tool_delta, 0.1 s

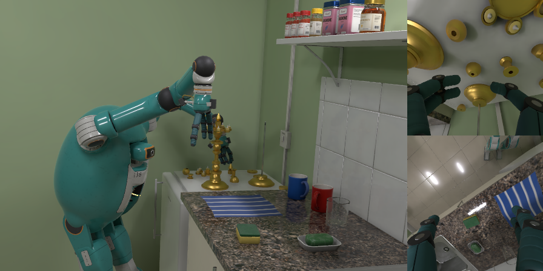R 2 266 1526, 0 100 0, 31 0 95, 126, tips 0 -75 146, 12 74 147, -12 74 147. L 156 544 2383, 32 93 -20, 39 6 92, 48, tips 0 34 132, 12 -31 130, -12 -31 131. Base. Camera 633, 1 17 99, 100 -4 0

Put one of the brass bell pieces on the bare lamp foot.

R500500500 L490497526506497516501t500500497i500499501m500498500 B500500500
